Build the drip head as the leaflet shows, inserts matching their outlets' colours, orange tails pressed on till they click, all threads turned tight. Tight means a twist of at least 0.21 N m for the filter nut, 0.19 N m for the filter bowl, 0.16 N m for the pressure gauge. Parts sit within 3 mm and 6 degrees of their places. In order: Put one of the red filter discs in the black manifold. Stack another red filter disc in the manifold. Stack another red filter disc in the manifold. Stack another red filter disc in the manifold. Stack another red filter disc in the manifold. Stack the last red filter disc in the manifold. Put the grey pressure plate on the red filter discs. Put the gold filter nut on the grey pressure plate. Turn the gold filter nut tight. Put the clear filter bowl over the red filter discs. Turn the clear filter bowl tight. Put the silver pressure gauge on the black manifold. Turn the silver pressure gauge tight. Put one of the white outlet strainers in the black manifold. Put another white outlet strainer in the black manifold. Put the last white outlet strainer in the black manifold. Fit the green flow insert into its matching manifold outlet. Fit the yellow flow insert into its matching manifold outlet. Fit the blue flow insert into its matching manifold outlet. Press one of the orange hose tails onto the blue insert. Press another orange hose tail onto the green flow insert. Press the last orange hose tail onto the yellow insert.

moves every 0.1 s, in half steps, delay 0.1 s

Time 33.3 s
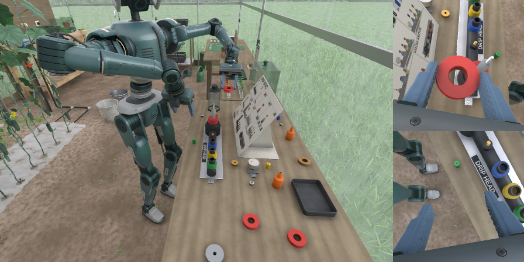C533 R486603437514590541594500467065e411533388 L534606494480570431404500528052e531547600

L426530447499544498500
L448522463499532498500
L472512482500518500500
hold
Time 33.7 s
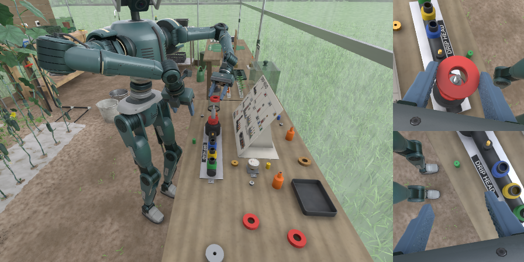C533 R486603437514590541594500467065e411533388 L520612484462570440416500554052e536550589

hold
hold
hold
L503522500
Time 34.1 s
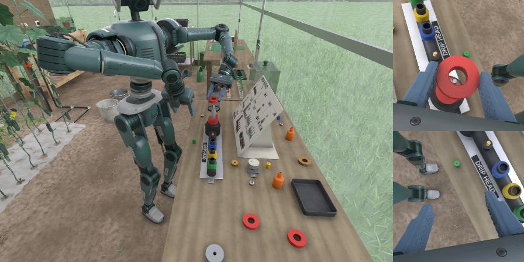C533 R486603437514590541594500467065e411533388 L519612484460570441417500556052e536551588

L503546500e504514489
L503556500
L503558500
L501566502
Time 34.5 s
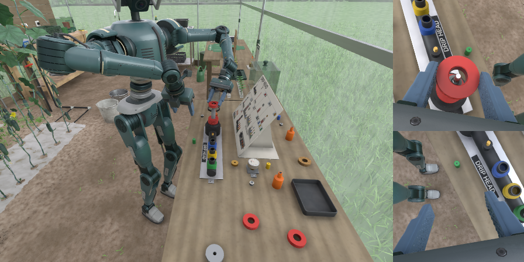C533 R486603437514590541594500467065e411533388 L520622484460570441417500556052e537555586

L501568502
L502556499
L502538499
L501520502
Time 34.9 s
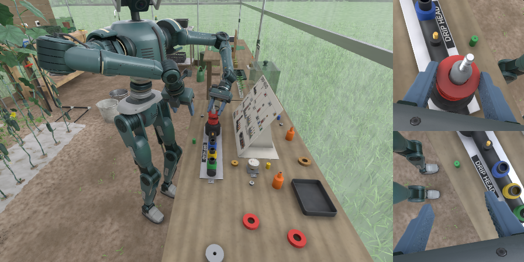C533 R486603437514590541594500467065e411533388 L520635484460570441417500556052e537562584

hold
hold
hold
L502500499500500500514
hold
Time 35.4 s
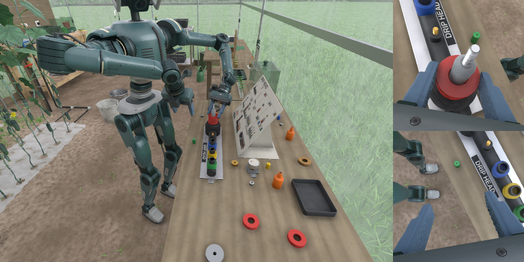C533 R486603437514590541594500467065e411533388 L520636484460570441417500556052e536563584

L500500500
hold
L498484501
L500458500
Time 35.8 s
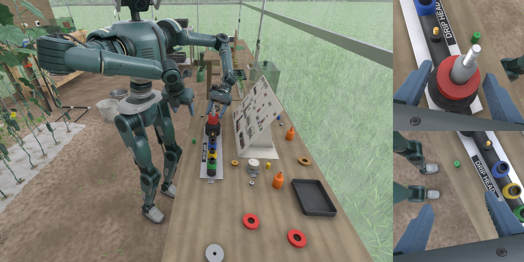C533 R486603437514590541594500467065e411533388 L520636484460570441417500556066e537562584

L500430500
L500406500e500442516
L502408506502498499500e497442521
L507430518502494499500
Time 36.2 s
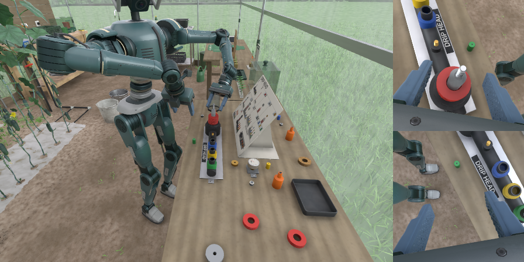C533 R486603437514590541594500467065e411533388 L520622484460570440417500556066e537555586

L521454540503486500510
L541468573506474498500
L555482598507464496500
L561490608509460498500
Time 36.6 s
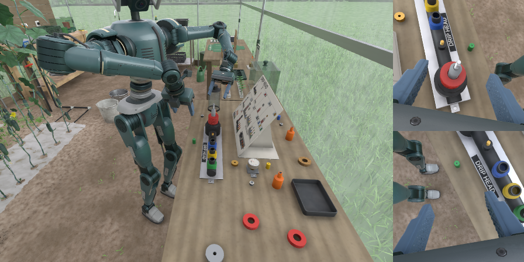C533 R486603437514590541594500467065e411533388 L527610496471573438410501543076e528547604

L564500609510462499500
L568508608512462498500
L574518605512460498500
L578526601510460499500
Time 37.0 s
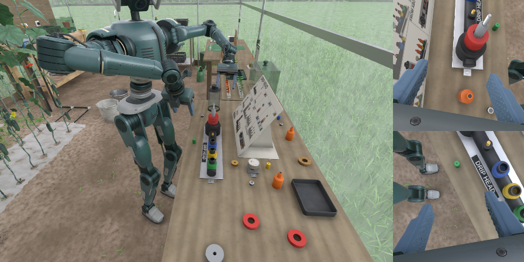C533 R486603437514590541594500467065e411533388 L540610516488577437402500518076e517548618

L582536596510460499500
L584544589511460501500
L590550584511460501500
L590556575510460502500e510498494
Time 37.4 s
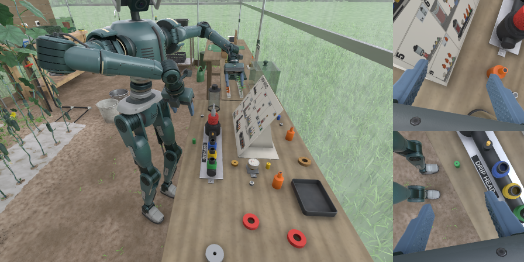C533 R486603437514590541594500467065e411533388 L557617537507581442401500488076e508551626

L588564569508460503500e525496484
L590568565510460502500e538498473
L590572560511460504500e541506462
L592574556510460505500
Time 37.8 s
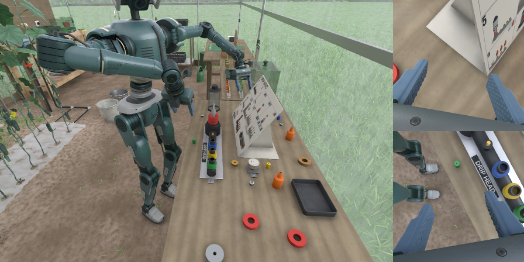C533 R486603437514590541594500467065e411533388 L579632554523586454411500455076e515551620

L589576553508460506500
L588576548507460505500
L576566540507464505500
L560554533505472503500
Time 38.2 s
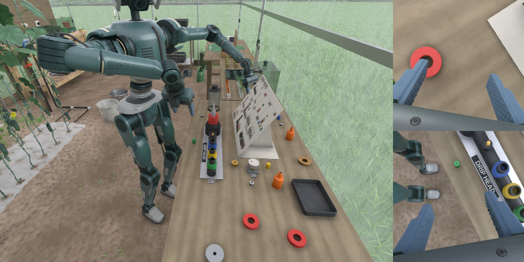C533 R486603437514590540594500467065e411533388 L598649566530590467427499431076e526558608

L537532519504482502500
L515514505
hold
hold
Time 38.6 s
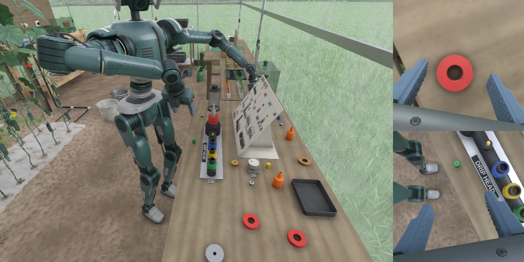C533 R486603437514590541594500467065e411533388 L605655569532591473436500424076e529561603

L503518500
L504534502499500498491
L503540500
L502534499
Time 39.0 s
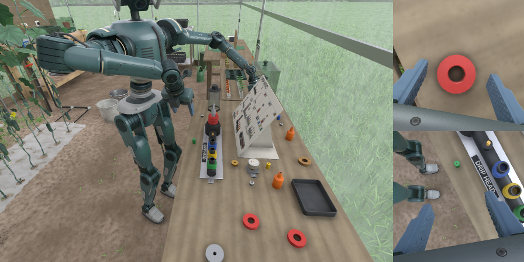C533 R486603437514590541594500467065e411533388 L605659570533590472435500424069e529565600

L500522500
hold
hold
L500500500500500500482
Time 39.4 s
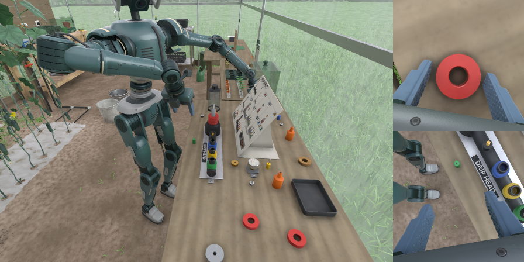C533 R486603437514590541594500467065e411533388 L605663569533590472435500424067e529568599

L500500500
hold
hold
hold
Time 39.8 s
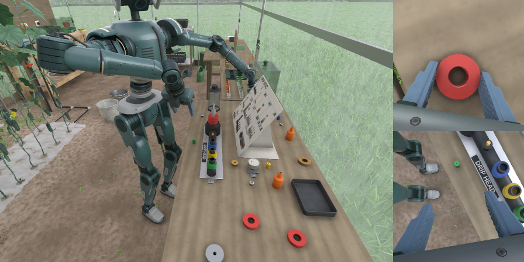C533 R486603437514590541594500467065e411533388 L605663569533590472435500424052e529568599

hold
L499472498500502500495
L493440495500506500500
L474414485500512500500
L453402472501520502500
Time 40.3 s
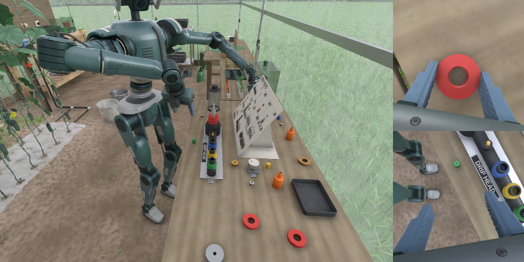C533 R486603437514590541594500467065e411533388 L604655569532590472433500426052e529563602

L436400462501524502500
L426404456498524501500
L419410451498524501500
L418414449500524500500
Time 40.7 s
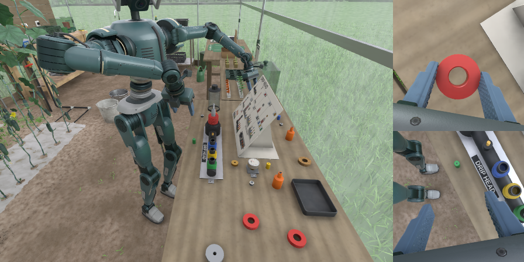C533 R486603437514590541594500467065e411533388 L588631559526590466420500440052e518550618

L416420445501524502500
L415422441500524503500
L416428432500524503500
L417436427500524500500
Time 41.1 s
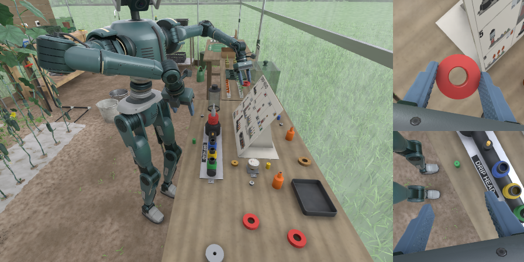C533 R486603437514590541594500467065e411533388 L570614547520590462411500454052e511549624

L417446418500524500500e511482488
L418456410500524503500e528474474
L423472403501524502500e541472462
L423484400500524500500e548470449
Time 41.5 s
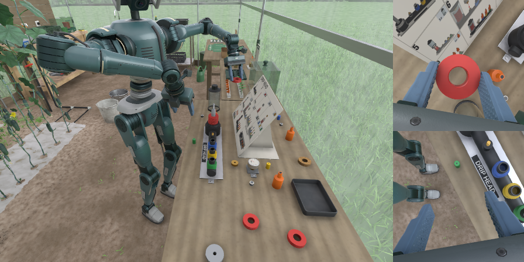C533 R486603437514590541594500467065e411533388 L554605531514591460405500469052e514546621

L423490397498524501500e553468436
L426496398498524501500
L427506396500524500500
L429510395500524500500
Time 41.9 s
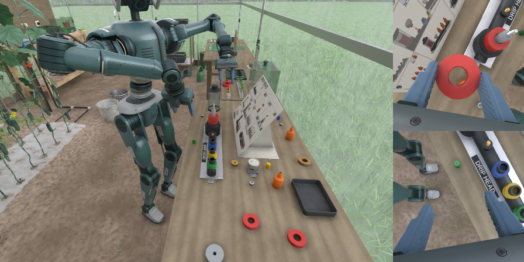C533 R486603437514590540594500467065e411533388 L538603508506591458401500486052e525539608

L430520397500522500500
L435528405498522501500e539490388
L452536428497518500500e527502414
L472540458499514498500
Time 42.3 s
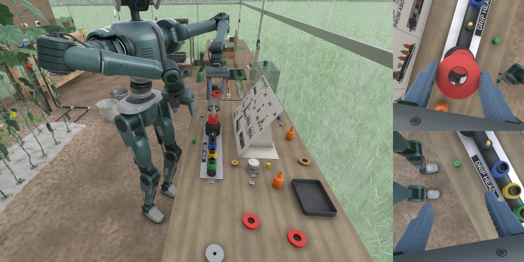C533 R486603437514590541594500467065e411533388 L523608487499591458400500503052e536536584

L489528483
hold
L500500500
hold
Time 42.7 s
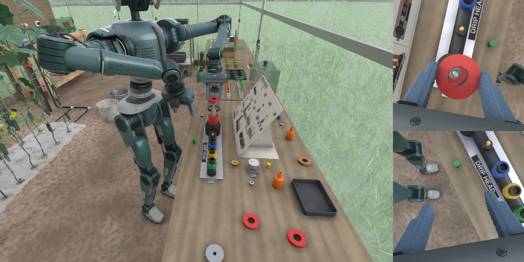C533 R486603437514590541594500467065e411533388 L520613484497591458400501508052e538538576

L500504500
L503520500
L503540500500500503500
L501550502
